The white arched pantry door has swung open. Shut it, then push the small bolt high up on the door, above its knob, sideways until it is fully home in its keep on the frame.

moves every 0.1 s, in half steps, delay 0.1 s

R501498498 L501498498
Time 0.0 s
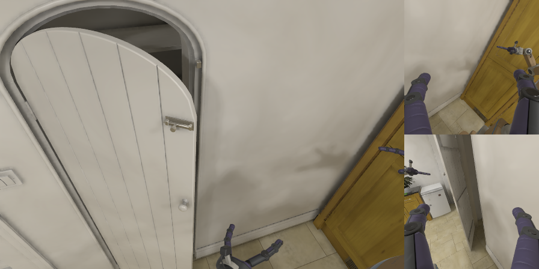C544 R695679413401510510512521597126t500426646i500574647e778695357 L545672332559512580575456451126t500575646i500426647e535624247

Lt500492504i500504502
Lt500463510i500514506
Lt500431507i500537510
Lt500410489i500557507
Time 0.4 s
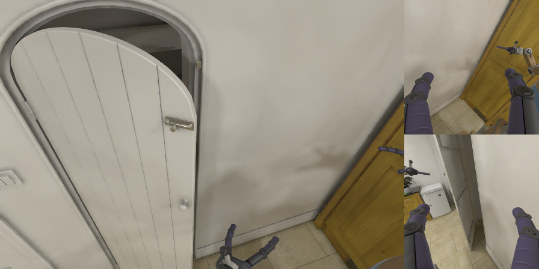C544 R695680413401510510512521597126t500426646i500574647e778695357 L545672332559512580575456451082t500538656i500440652e535625247

Lt500424476i500545504
hold
Li500514499
Lt500490493i500520498
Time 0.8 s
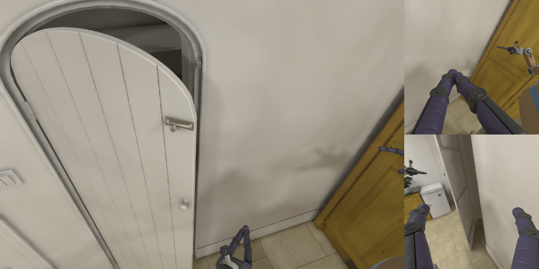C544 R695680413401510510512521597126t500426646i500574647e778695357 L545672332559512580575456451000t500478643i500468658e535625247

Lt500495495i500527489
Lt500510501i500525472
Lt500519501i500519457
Lt500520501i500514460
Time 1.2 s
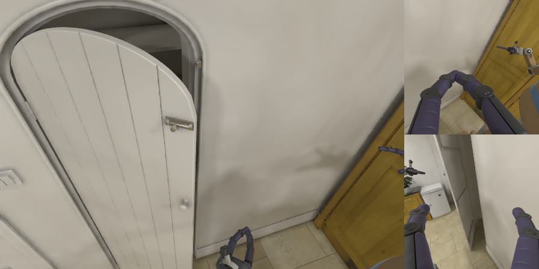C544 R695680413401510510512521597126t500426646i500574647e778695357 L545672332559512580575456451000t500482643i500474648e535625247

Lt500519504i500513470
Lt500507500
Li500498497
Lt500500501i500500496
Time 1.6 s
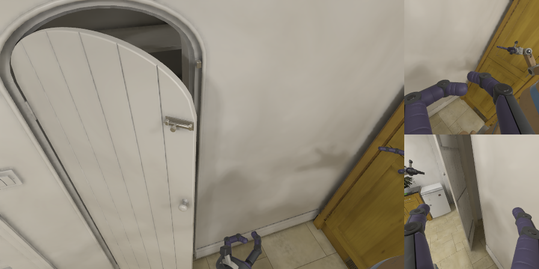C544 R695680413401510510512521597126t500426646i500574647e778695357 L545672332559512580575456451000t500502645i500487614e535625247

L498492499501498498500i500501496
L493486504502496494500i500501496
L479472515503492484500i500501498
L463456525504488474500t500499500
L454444528505484470500
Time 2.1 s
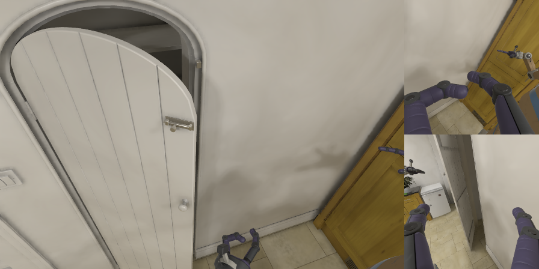C544 R695680413401510510512521597126t500426646i500574647e778695357 L542670334558508581574452452000t500501646i500487609e534626246

L450440529506482466500i500501499
L448440528506484466500
R503498497 L446440526507484464500
L447440524507484464500t500500501
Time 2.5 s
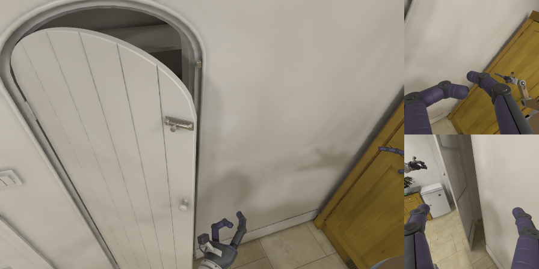C544 R695680413401510510512521597126t500426646i500574647e778695357 L532658341549493587566437458000t500500646i500488608e532633244

L448440522507486464500
L446438521507486464500
L446440519507488464500
L447442517508488465500
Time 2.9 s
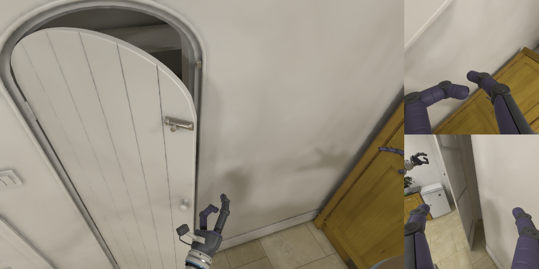C544 R695680413401510510512521597126t500426646i500574647e778695357 L520645346537479591552423461000t500500646i500489608e530639244

L447442517508488465500
L445442517509488463500
L445442517509490463500
L447446515508490465500
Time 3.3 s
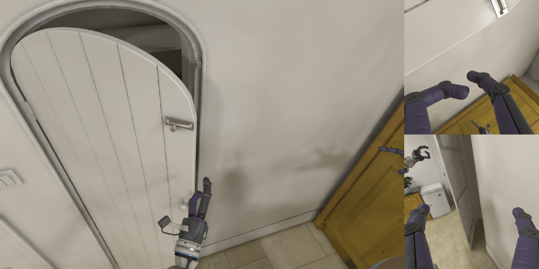C544 R695680413401510510512521597126t500426646i500574647e778695357 L507633350523466591533414460000t500500647i500489608e527643245

L446444513509490463500
L450448512509492463500
L450448514508492465500
L459458513507494471500
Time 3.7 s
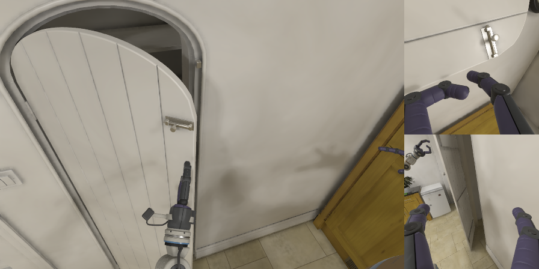C544 R695680413401510510512521597126t500426646i500574647e778695357 L496622354508457590512411456000t500500647i500489608e525646247

L473472507506496479500
L487484500503496489500
hold
hold
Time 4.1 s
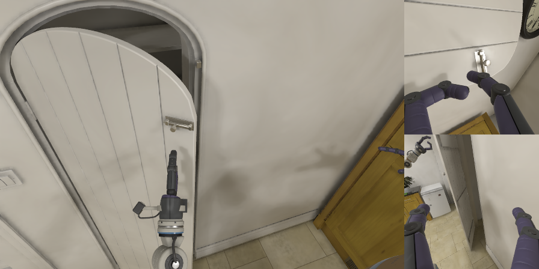C544 R695680413401510510512521597126t500426646i500574647e778695357 L488616356499453588499412453000t500500647i500489608e524648249

hold
L502498499
hold
hold
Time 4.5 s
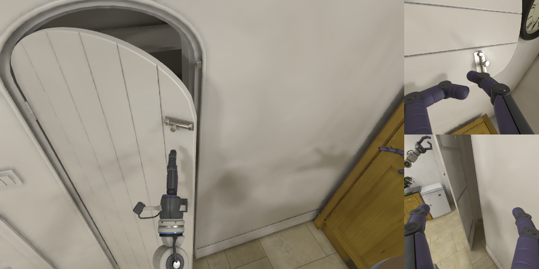C544 R695680413401510510512521597126t500426646i500574647e778695357 L488615356498453588499412453000t500500647i500489608e524648249

L505494497
hold
hold
hold
L505498504
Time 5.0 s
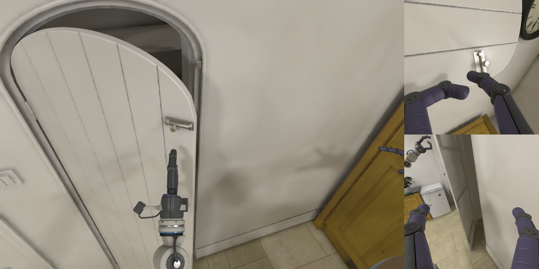C544 R695680413401510510512521597126t500426646i500574647e778695357 L489615356498453588499412453000t500500647i500489608e524648249

L509498513
L511496524
L512496531
L513496533
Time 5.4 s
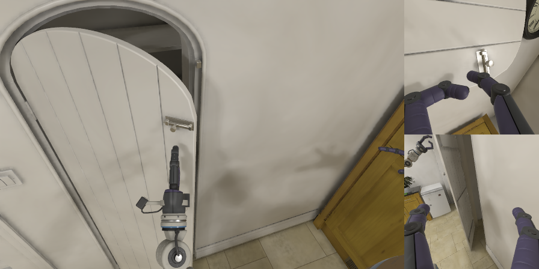C544 R695680413401510510512521597126t500426646i500574647e778695357 L490615360498453588500412453000t500500647i500489608e523649251

L515498534
L516498536499498498500
L517496541
L519498554497496495500
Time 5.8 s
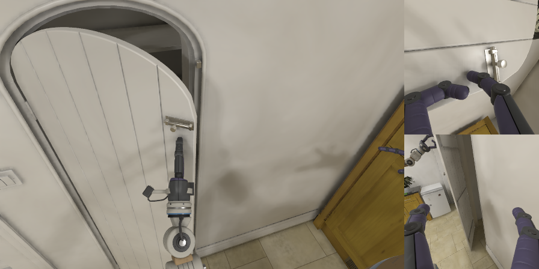C544 R695680413401510510512521597126t500426646i500574647e778695357 L492615368497453588499412453000t500501646i500489608e521653255

L522498571498494493500
R504498501 L521498582498492491500
L520496585497492491500t500499499
L518496587497492491500
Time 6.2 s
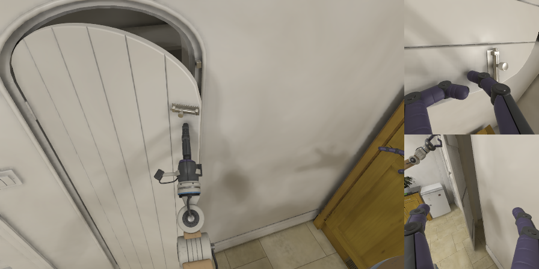C544 R695680413401510510512521597126t500426646i500574647e778695357 L496615383491454588496411454000t500501647i500489608e518663267

L514496586497492491500
L510496584497492491500
L508496586497490491500
L502496582496490493500t500500501
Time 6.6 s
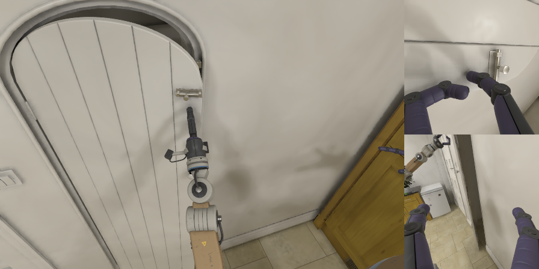C544 R695679413401510510512521597126t500426646i500574647e778695357 L498615404482458589493411456000t500500645i500489608e519671292

L499496579496490493500
L498496568497490491500
L497498560498490491500
L493496550498490493500
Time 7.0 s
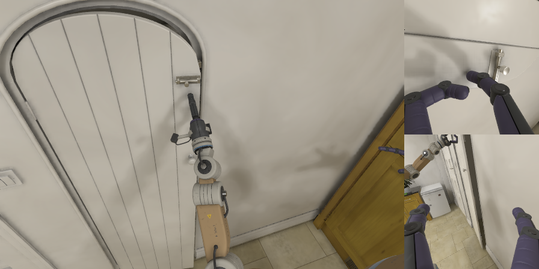C544 R695680413401510510512521597126t500426646i500574647e778695357 L497615420475461589490410458000t500500646i500489608e524670309

L492496541497492495500
L490496534497494495500
L491498531499494496500
L493496525499494496500
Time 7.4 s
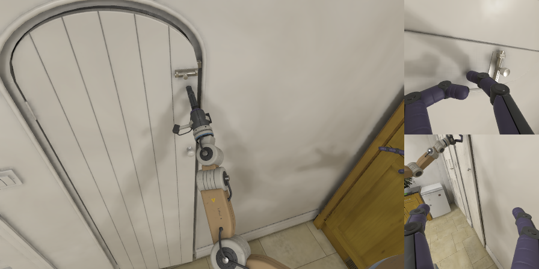C544 R695679413401510510512521597126t500426646i500574647e778695356 L496615428470463588489410459000t500500646i500489608e527668316

L495498517
L496496513499498498500
L498498508
L499498502501498498500
